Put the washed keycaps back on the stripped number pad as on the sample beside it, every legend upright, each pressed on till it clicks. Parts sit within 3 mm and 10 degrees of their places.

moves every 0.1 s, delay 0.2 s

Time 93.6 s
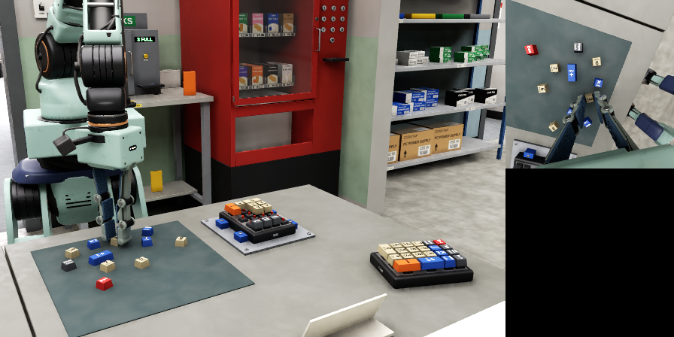C516 R441589461500600500410500544022e426453516

hold
hold
hold
R500500500500500500495
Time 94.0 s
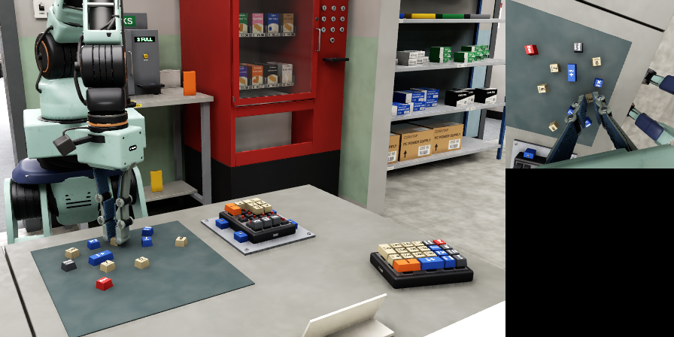C516 R441589461500600500410500544015e426453516

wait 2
R500494500
R501487501500499500500
R505485503500493500500
R511487504500485500500
R519486507500476500500
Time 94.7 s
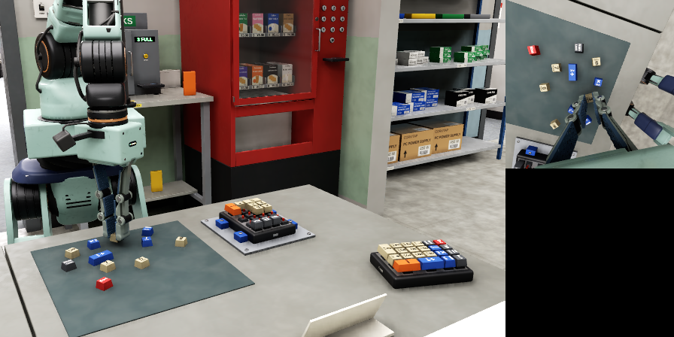C516 R442587461500600500410500543015e425452517

R525483510500468500500
R529486512500462500500
R530491512501460500500
R531495512501459500500
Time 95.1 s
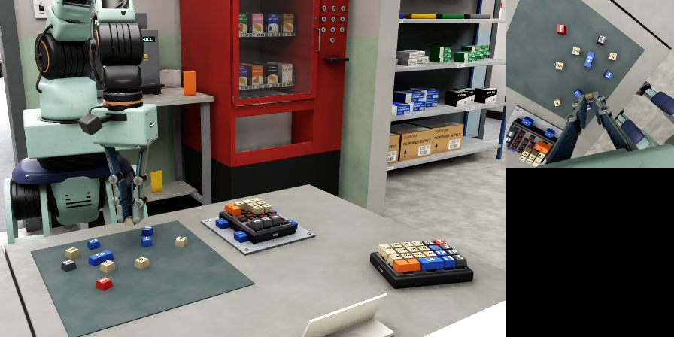C516 R449580464500600500400500509015e423449521

R531498512500459500500
R531500512500458500500
R531501513500458500500
R531501512500459499500
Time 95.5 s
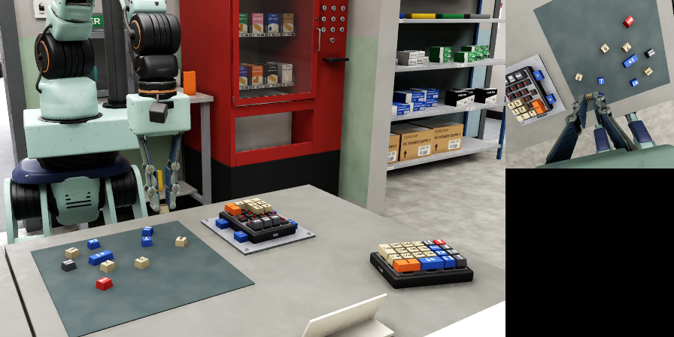C516 R462577469500600500414500449015e424449522

R531500512500459499500
R531500512500458500500e509506497
R531501513500458500500
R531502513500459500500
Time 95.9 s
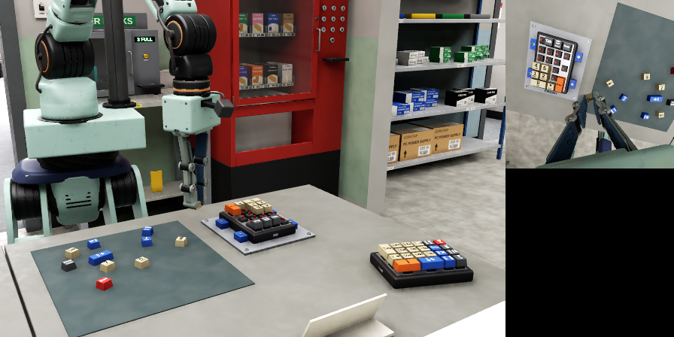C516 R476577475500600500461500408015e426451520

R529503512500460499500
R525503510500466499500
R520503508500473499500
R514503506500481500500
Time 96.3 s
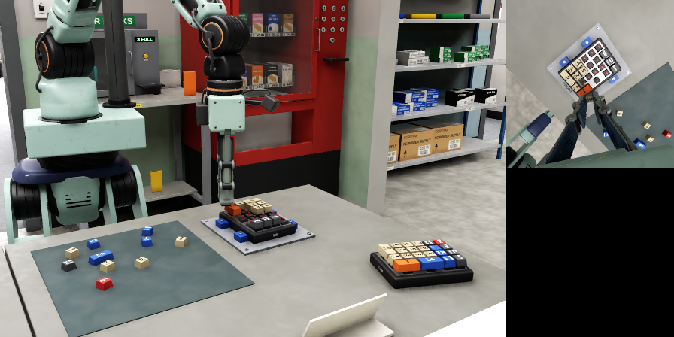C516 R489578481500600500523500403015e431455518

R508502503500489500500
R504501502500495500500
hold
hold
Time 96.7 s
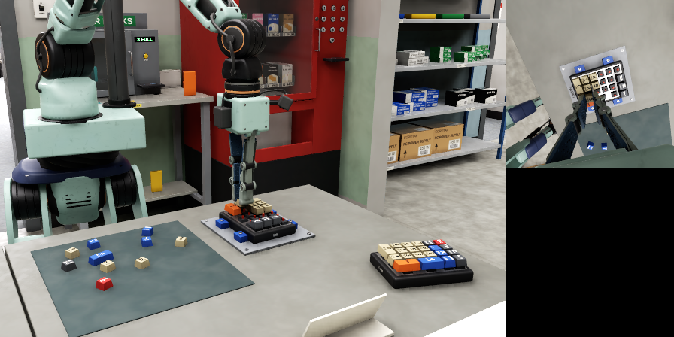C516 R496579483500600500552500414015e433457516

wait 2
R500501499
R501503499
R501504499
R501504500500499500500
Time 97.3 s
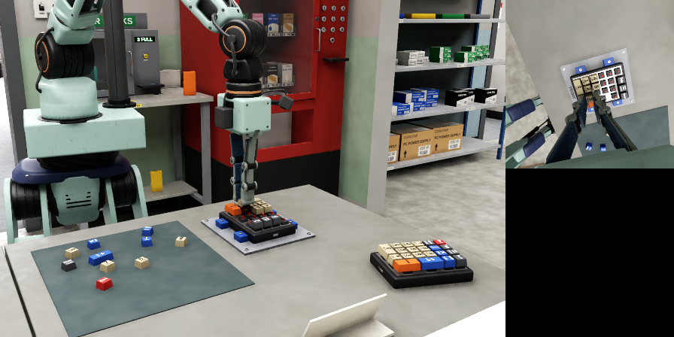C516 R496579483500600500552500415015e433458515

hold
R500501500500500500510
R500500500500500500505
hold
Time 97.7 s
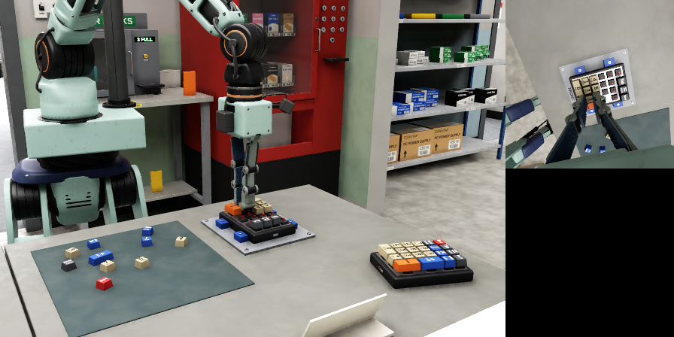C516 R497581483500600500553500415015e434459515

hold
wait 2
R499498500
R499497500500500500486
R500497500
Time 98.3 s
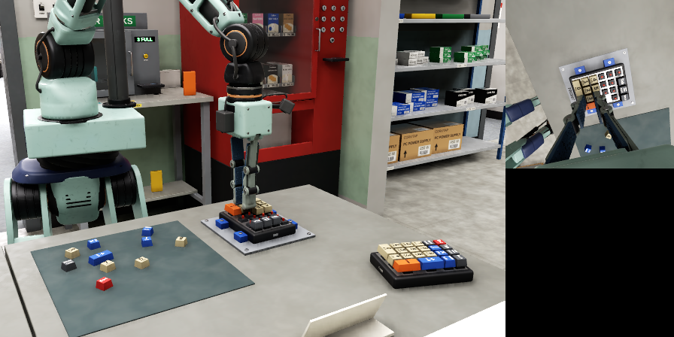C516 R497581483500600500553500415020e434459515

hold
hold
R500501500
R500502500
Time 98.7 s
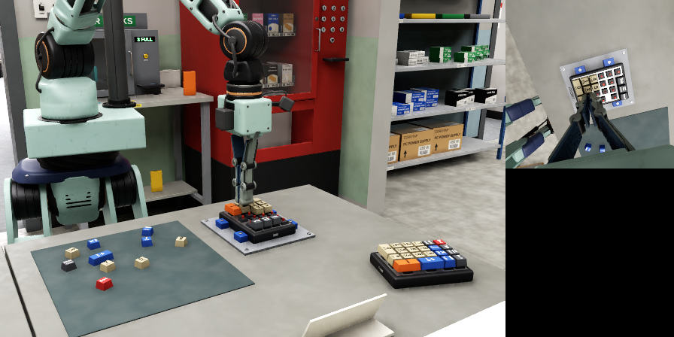C516 R496580483500600500553500415002e433458515

R500504500
R500506500
R500506500
R500507500
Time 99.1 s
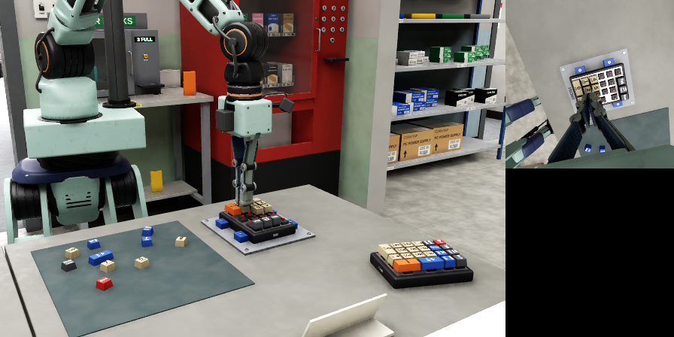C516 R496581483500600500553500415002e434458515

R500509500
R500509500
hold
R500505500
